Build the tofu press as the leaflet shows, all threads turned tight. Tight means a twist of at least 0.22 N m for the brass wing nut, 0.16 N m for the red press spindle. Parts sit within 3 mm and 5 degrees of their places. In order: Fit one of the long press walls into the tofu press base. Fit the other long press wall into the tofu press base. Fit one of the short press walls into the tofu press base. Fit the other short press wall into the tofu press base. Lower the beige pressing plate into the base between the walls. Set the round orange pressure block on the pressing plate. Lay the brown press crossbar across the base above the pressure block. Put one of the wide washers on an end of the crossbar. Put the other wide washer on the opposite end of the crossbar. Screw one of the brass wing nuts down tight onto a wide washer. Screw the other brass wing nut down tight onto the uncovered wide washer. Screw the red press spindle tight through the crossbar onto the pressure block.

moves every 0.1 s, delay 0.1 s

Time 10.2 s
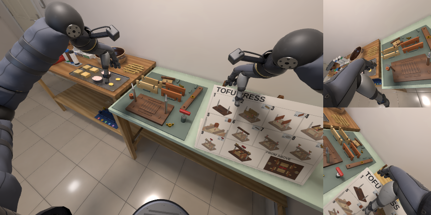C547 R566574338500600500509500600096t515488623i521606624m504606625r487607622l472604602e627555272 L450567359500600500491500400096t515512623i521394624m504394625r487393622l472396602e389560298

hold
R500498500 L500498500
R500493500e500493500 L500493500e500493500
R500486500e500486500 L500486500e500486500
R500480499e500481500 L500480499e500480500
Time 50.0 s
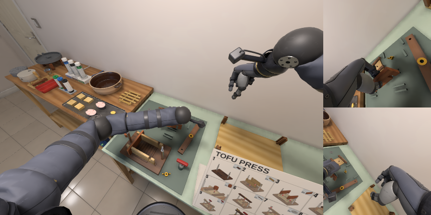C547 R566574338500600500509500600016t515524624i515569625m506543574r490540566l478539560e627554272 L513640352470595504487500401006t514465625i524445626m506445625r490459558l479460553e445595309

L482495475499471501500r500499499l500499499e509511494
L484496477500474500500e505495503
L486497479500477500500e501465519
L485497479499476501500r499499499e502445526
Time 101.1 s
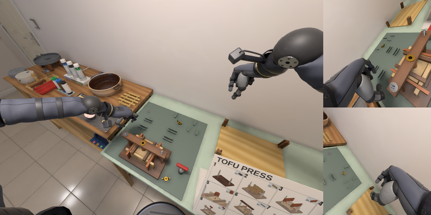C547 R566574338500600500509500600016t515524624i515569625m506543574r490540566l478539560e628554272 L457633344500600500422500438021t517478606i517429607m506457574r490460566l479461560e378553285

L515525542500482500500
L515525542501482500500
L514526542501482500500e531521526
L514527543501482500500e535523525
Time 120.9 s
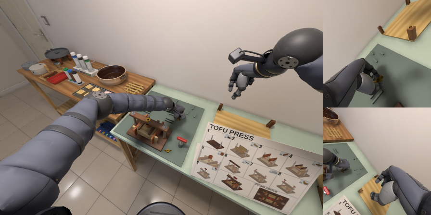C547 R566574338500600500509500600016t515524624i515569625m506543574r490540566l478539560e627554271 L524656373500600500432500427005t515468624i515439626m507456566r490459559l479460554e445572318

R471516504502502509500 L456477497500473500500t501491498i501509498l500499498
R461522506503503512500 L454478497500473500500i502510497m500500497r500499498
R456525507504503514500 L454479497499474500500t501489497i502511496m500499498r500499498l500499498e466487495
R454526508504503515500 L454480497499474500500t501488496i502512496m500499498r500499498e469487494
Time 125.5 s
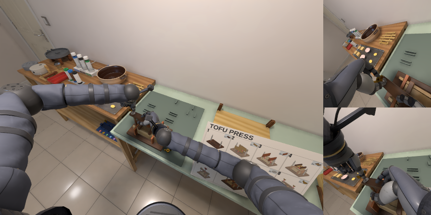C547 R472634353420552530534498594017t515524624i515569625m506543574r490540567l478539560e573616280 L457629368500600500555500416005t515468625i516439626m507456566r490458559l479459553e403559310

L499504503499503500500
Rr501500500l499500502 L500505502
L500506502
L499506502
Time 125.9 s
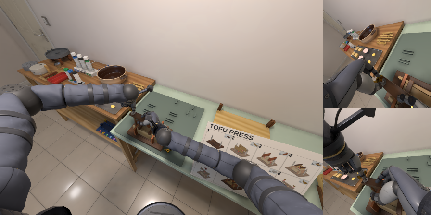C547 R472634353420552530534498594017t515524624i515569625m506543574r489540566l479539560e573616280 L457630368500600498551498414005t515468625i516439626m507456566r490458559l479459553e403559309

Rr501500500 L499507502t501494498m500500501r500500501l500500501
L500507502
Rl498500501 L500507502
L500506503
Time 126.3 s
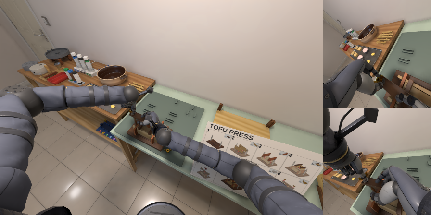C547 R472634353420552530534498594017t515524624i515569625m506543574r490540567l479539560e573616280 L457632368500600498551499414005t516468624i516440626m507456567r490458559l478459554e403561309

hold
Rr500500499 Lt501492498
L499503502t501491498i500506498r500500499l500500499
Rl498500500 Lt501492499i500504499m500500499
Lt501491498i500506498
Lt501490497i501507498r500500499
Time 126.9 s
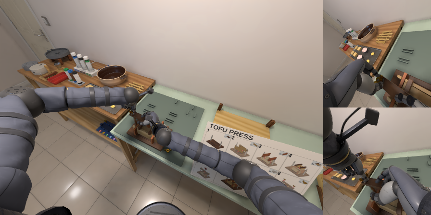C547 R472634353420552530534498594017t515524624i515569625m506543574r490540566l477538560e573616280 L457633368500600499551499414005t516468625i516440625m507456566r490458559l478459553e403561309

Lt501489497i501508498m500499498r500499498l501499499
Rl498500501 Lt501488496i501509497l500499498
Lt501493498i501506498m500500499r500500499l500500499
L499502503t500499500i500501500m500501501r500501501l500501501
Rr501501499 L499502502t500501500i500498500
L499502501501500500500t500502500i500497500
Lt500503500i500496500
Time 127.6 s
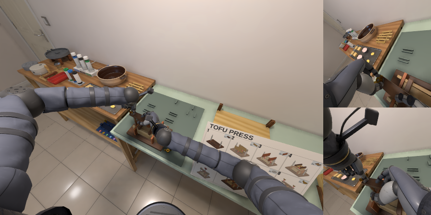C547 R472634353420552530534498594017t515524624i515569625m506543574r490540565l476538560e573616280 L457633368500600499551499414007t516469625i516439625m507456566r490458558l478460553e403561309

Rr501500500 L499500501501500500500t500506500i500493500m500500502r500500501l500500501
L501498501502501501500t499512500i499487500m500500505r500500503l500500502
Rr501500501 L505497500507503504500r500500504
L510500497511504506500m499500506r500500504
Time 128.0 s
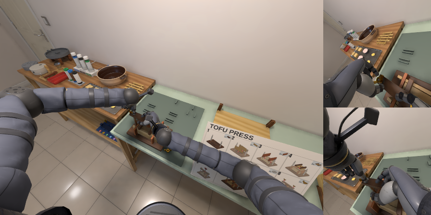C547 R472634353420552531534497594017t515524624i515569625m506543574r490540565l476538560e573616280 L457633368499600502550503414020t515478625i515429625m507456569r490459560l478460554e402561309

L514503495513505507500t500502500l500500502
Rr501500501 L514505493513506507500r500500502e512504506
R500512501498500503500 L513506490513506506500r500500502
L510506486512505505500m500500501l501500502
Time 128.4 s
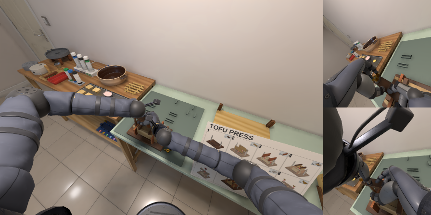C547 R472634353420552531534497594017t515524624i515569625m506543574r490540566l476538560e573616280 L463633365490597522542524412027t515482625i515424625m506456573r490459564l478460556e406563311

L505506483509505504500r500501501
Rr501501501 L499506483506506503500t500505500i501504500r500501501
L492505485503506502500i501505500l500501501
L487504489500505500500i500506500
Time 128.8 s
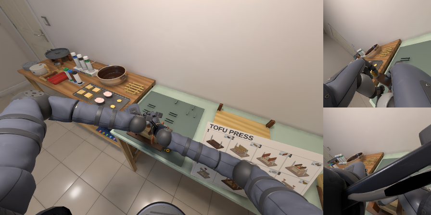C547 R471634353420551530534497594021t514520625i515569625m506543574r490540566l476538560e573616280 L464634359487593536533538414025t516478624i515421626m506456574r490459565l479460558e406566310

Rt502507500l500500499 L482504493499505500500t497506500i500506499r500500501e479493489
Rt503510499r502500500 L480503497499505500500l501500501e480490489
L481502505499505500500t498505500e480492488
Rt500501500r501500500 L483502511499505500500t500500501i499500500e483493489
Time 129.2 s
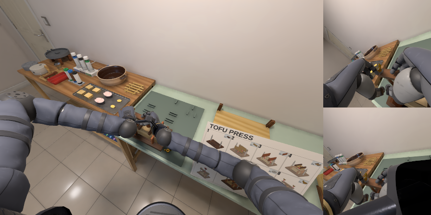C547 R472634353420551530534497594016t515525624i515569625m506543574r491540566l476538560e573616280 L458635356490593536526538411026t515483624i516429625m506456574r490460566l479461559e399563307

Rt500499500 L487502516499505500500t500498500i498498500e487495491
Rt500498500 L493501518500505500500t501498500i499496501e493496495
L499502519500505500500i499495501
Rl500500501 L504502517500505500500i499494501
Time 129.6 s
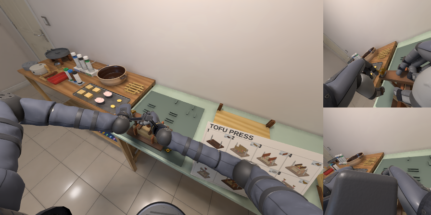C547 R472634353420551530534497594016t515525624i515569625m506543574r491540566l476538559e574616280 L455635362493593537518538409024t515482624i515429625m506456574r490459566l479461560e394561303

L510501513499505500500i499494501
Rr500501500 L514501508499506500500i499494500
L514501502500506500500
L513501496500506500500
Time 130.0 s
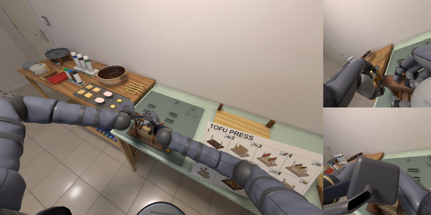C547 R472634353420551530534497594017t515524624i515569625m506543574r490540566l476538560e574616280 L459635365495593537512537408027t515482624i514423626m506456574r490459566l479461560e396561304

L510501491500505500500i501500500
L505501487500505500500i502502500e495498497
Rr500501501 L499502485499506500500i502504500e492496494
L494502487499506500500i502506500
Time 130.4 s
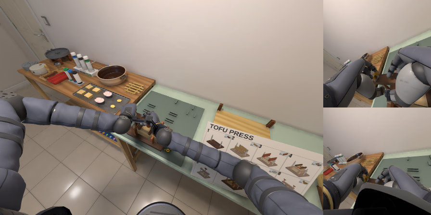C547 R472634353420552530534497594017t515524624i515569625m506543574r490540565l476538560e573616280 L462635360498593538504538407030t515482624i514419625m506456574r490459566l479461560e395561304

L488502490500505500500i501507500
L484502493500504500500i500508500
Rr501500502 L482502499i500507499
L482502505i499506499
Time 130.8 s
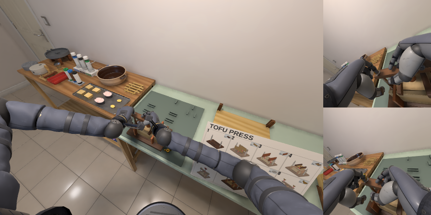C547 R472634353420551530534497594017t515524624i515569625m506543574r490540566l477538560e573616280 L458635356501593537497537407027t515482624i516424626m506456574r490459566l479461560e389560299

Rl499500500 L484502511500500500500
L487502515
L493501516i499498500e497502497
L497501516i499496500e501506500
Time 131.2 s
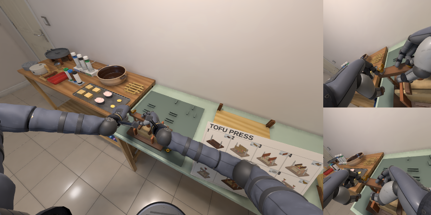C547 R472634353420551530534497594017t515524624i515569625m506543574r490540567l476538560e573616280 L453635359501593538497538407024t515482624i516430625m506456574r490459566l479461560e385559295

L501502513i499495501
Rr501501500 L502502510i498494501
Li499493501
Li499493501
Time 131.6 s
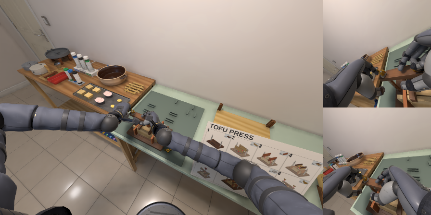C547 R472634353420551530534497594017t515524624i515569625m506543574r490540566l476538560e574616280 L453635363501593538497538407025t515482624i515428625m506456574r490459566l479461560e386560296

hold
hold
Li500496500
hold
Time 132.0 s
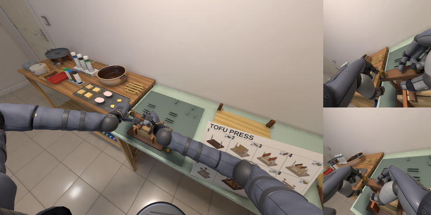C547 R472634353420551530534497594017t515524624i515569625m506543574r490540566l476538560e574616280 L453635363501593538497538407027t515482624i514425626m506456574r490459566l479461560e386560296

hold
Rl500500499
L501501503
L504501506
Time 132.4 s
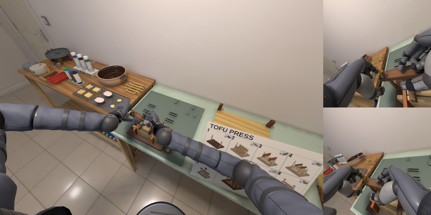C547 R472634353420551531534497594017t515524624i515569625m506543574r490540566l476538560e574616280 L453635363501593538497538407027t515482624i514424626m506456574r490459566l479461560e386560296

L507501508
Rr500501501 L511501507i501498499
Rl499500500 L513501505
L515502501i501499499
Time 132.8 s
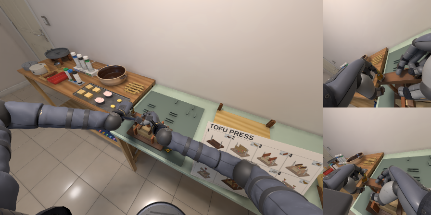C547 R472634353420551530534497594017t515524624i515569625m506543574r490540566l477538559e574616280 L456635365501593538497538407027t515482624i515423625m506456574r490459566l479461560e388561298

L514502497i501500500
Rl500500501 L512502491i501502500
L507502487i501503501e502499502
L501502486i501504501
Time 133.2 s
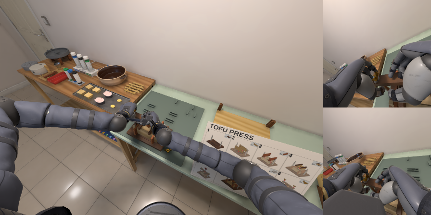C547 R472634353420551530534497594017t515524624i515569625m506543574r490540566l476538560e574616280 L461635362501593538498538407029t515482624i515420625m506456574r490459566l479461560e391562300

L496501487i501505500
L490502489i500507500
L486502493
L483502498i499507499
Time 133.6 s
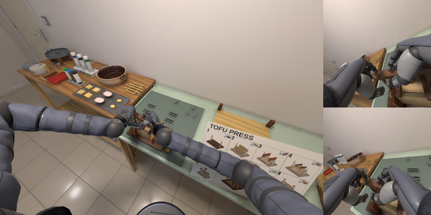C547 R472634353420551530534497594017t515524624i515569625m506543574r490540566l477538560e573616280 L459635356501593538497538407028t515482624i516422626m506456574r490459566l479461560e389562299

L483502504i499505499
L485502511
L488501516
L493501518i499498500e502494503
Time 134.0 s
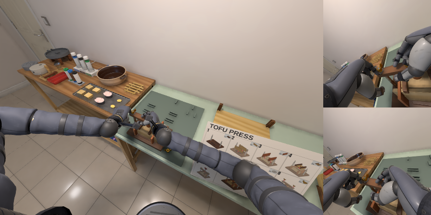C547 R472634353420551530534497594017t515524624i515569625m506543574r490540566l477538560e573616280 L453635358501593538497538407024t515482624i516430625m506456574r490459566l479461560e385562294

L499501519i499496501e506495507
L506502517i499495501
Rr501500501 L511502514i499494501
Rl499499499 L515502509i499494501
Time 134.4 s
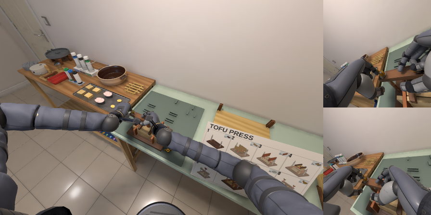C547 R472634353420551530534497594017t515524624i515569625m506543574r490540566l477538560e574616280 L454635365501593538497538407025t515482624i515428625m506456574r490459566l479461560e388561298

L517501503i500494500
L516501497
L514502492
L509502488
